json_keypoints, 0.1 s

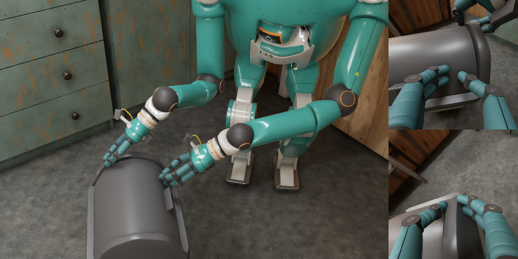R 542 -452 477, 47 -60 -64, -87 -23 -43, 21, tips 0 -19 146, 12 15 146, -12 24 147. L 554 -286 459, 22 -82 -53, -97 -17 -15, 15, tips 0 17 145, 12 -15 147, -12 -16 147. Camera 1411 -69 1312, -78 -13 -62, -16 99 0
{"right": {"points": [485.3, -379.4, 553.7, 560.3, -447.0, 485.7, 524.2, -456.4, 467.8], "thumb": [0.0, -18.9, 145.7], "index": [11.5, 15.0, 146.4], "middle": [-11.5, 24.1, 146.7]}, "left": {"points": [527.7, -187.8, 522.2, 537.4, -289.2, 456.5, 571.4, -283.3, 461.6], "thumb": [0.0, 16.7, 145.3], "index": [11.5, -15.0, 146.7], "middle": [-11.5, -15.5, 146.6]}}

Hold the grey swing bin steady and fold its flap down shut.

{"right": {"points": [484.4, -380.9, 553.4, 552.5, -450.5, 482.2, 529.5, -456.4, 470.8], "thumb": [0.0, -10.4, 142.8], "index": [11.5, 10.7, 145.0], "middle": [-11.5, 19.5, 145.7]}, "left": {"points": [528.6, -188.5, 517.5, 538.6, -290.4, 452.5, 572.6, -284.3, 457.6], "thumb": [0.0, 17.0, 145.0], "index": [11.5, -15.4, 146.8], "middle": [-11.5, -15.4, 146.8]}}
